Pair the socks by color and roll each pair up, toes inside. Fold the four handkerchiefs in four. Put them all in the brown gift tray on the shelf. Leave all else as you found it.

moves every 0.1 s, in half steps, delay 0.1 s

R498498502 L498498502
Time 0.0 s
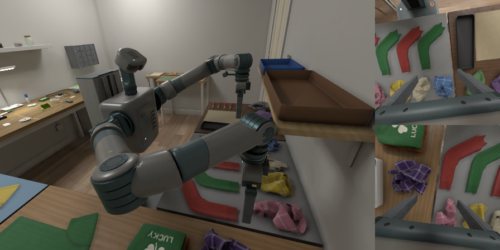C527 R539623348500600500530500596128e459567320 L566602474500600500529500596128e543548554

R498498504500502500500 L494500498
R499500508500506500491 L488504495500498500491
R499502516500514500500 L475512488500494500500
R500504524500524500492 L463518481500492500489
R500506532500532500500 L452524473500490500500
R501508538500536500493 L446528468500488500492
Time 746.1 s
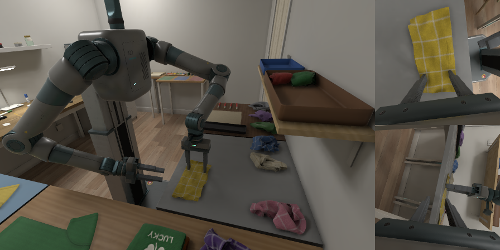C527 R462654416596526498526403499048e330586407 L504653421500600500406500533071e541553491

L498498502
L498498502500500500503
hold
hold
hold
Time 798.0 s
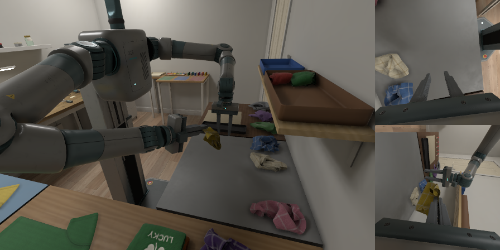C527 R514585406575524562518403515003e413531308 L544625458500600501407500536044e553531538

R518466495498496502500 L518498505498484500497
R535434487496492504500 L537496507498470498496
R549410482494490506500 L553498508498460498500
R549410482492490507500 L553500506498460500500
R543418483492494507500 L546502505500464500500
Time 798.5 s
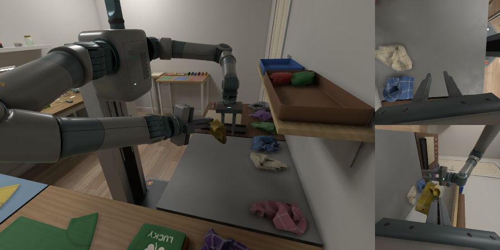C527 R521573403570528565521404519003e414522307 L551625459500600500401500516040e553531540

R535430483 L540500503500470500500
R529436486494498504500 L534500502500474498497e502496494
R527440486492500507500 L532500502500474498500
R527440488492500507500 L532500504500474498500
R527440486491502509500 L534500504498474500500
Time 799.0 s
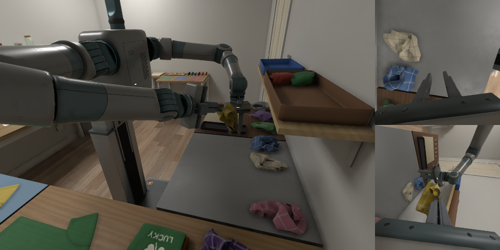C527 R528559399568534565525406523003e419505308 L560625459500600500400500494037e553531540

R529434484491502509500 L536500503498474500500
R535420479489504511500 L540500503500470500500
R538410475487506513500 L538502505500470500500
R540404473485510517500e519380539 L530500504500474498500
R540406471483516519500e517390543 L520500505500484498500
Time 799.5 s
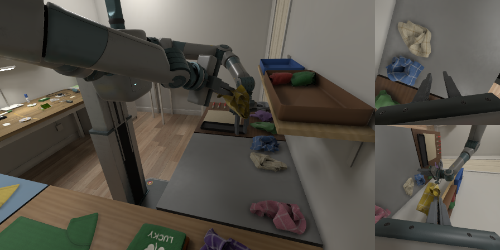C527 R536542394566546560534411530003e423481313 L568626459500600500404500473037e553532539

R540408469483520519500e517396547
R540410469483524521500e520402549 L502498502
R542412467484526523500e524412550
R540416469486528523500e530426548
R538422469487530521500e533440544
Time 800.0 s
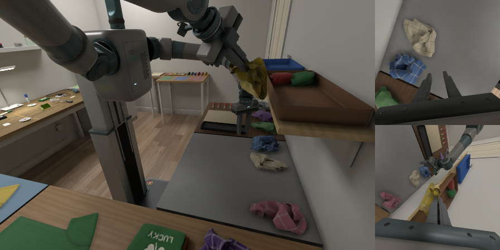C527 R545523386565563542554423533003e426461324 L570626459500600500405500470037e553532539

R536434471489532521500e537450539
R532448474491532519500e541456539
R530460476493534519500e545462539
R530468478495534516500e547466539
R530472478495536516500e551472536
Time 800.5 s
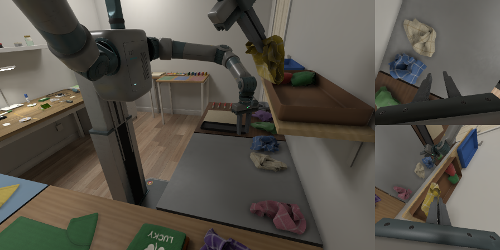C527 R553511380563575521572434521003e433451332 L570626459501600500405501470037e553532539

R528474478495536516500e553476536
R528474478495536516500e557480536
R528474478497534516500e561484538
R529474480497534516500e563490534
R525478482497532514500e560498530
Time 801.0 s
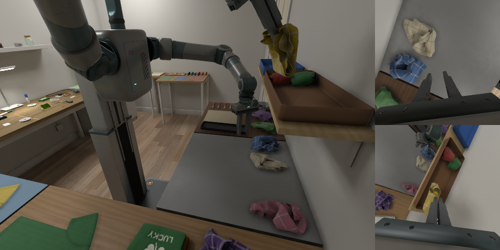C527 R560506375555583503583445502003e444446339 L570626459501600500405501470037e553532539

R519480485497526512500e554504524
R513486489497518508500e543508515
R508490493498510506500
R502494498
R498496500500502500500
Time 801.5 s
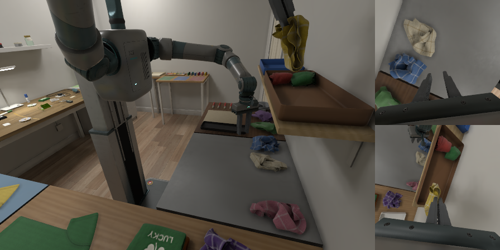C527 R564503372549587495586450491003e451447343 L570626459500600500405501470037e553532539

hold
hold
hold
hold
R504500500
R514502497500500502500
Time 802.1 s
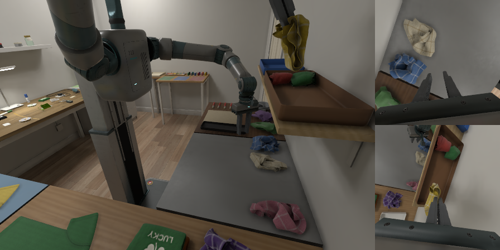C527 R564503372550587495586450491003e451447343 L570626460500600500405500470037e553532539

R528506496
R540510495
R550514492500502502500
R552514492
R551514490
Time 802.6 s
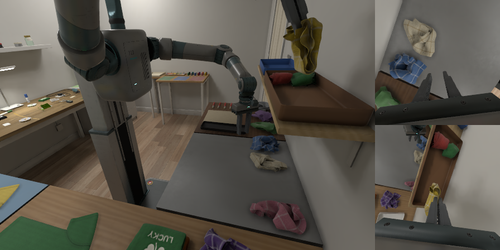C527 R572506370548588495587452491003e458449345 L570626459500600500405501470037e553532539

R552514492500500502500
R551514490
R549516490500500502500
R545522491
R541530491500500502500
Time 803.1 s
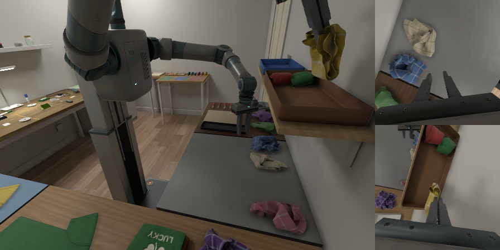C527 R585510368546589495588454490003e471455349 L570626460501600500405501470037e553532539

R535536491e545526519
R531542492500500502500
R529544492500500502500
R527546492500500504500
R522544492
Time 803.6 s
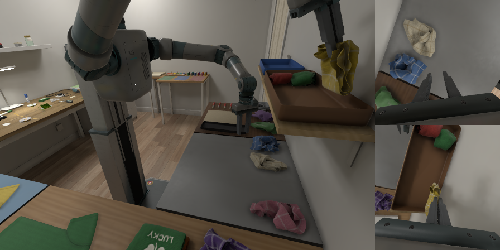C527 R593519366544590496589456490003e479460352 L570626460501600500405501470037e553532539

R514544495500500504500
R502542498
R488540501500502504500
R476540504500502506500
R466542504501500508500
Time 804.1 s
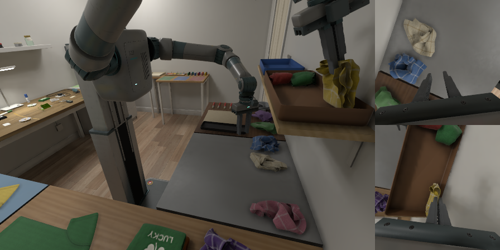C527 R593529365541591495590458490003e481464351 L570626460500600500405500470037e553532539

R462542507501500510500
R460542507501500510500
R458542507501500512500
R458542507501500512500e503528482
R459542509501500512500
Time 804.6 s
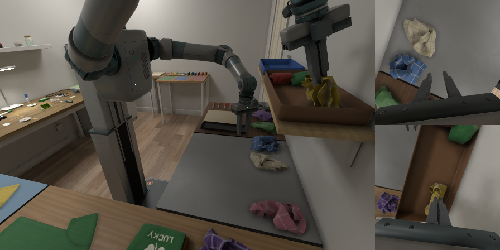C527 R586538366535594496593465490003e480466348 L570626460500600500405500470037e553532539

R458540507503500512500
R460538507503500512500
R462534507501500512500
R469526508501500512500
R478518506
